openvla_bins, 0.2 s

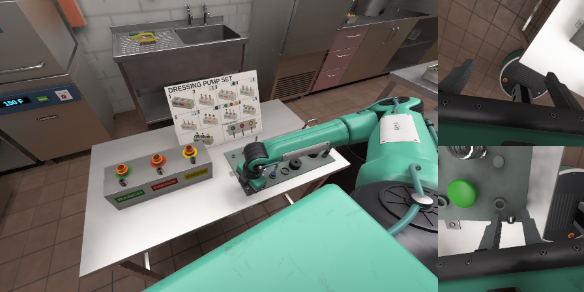R 114 170 699, -1 66 75, 57 62 -54, 31. L -529 177 342, 0 67 75, 74 -50 45, 110. Base. Head -27 48. Camera 650, 0 -66 -75

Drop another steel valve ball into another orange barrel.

128 128 128 128 128 128 25 128 128 128 128 128 128 255 128 128 128 128 128
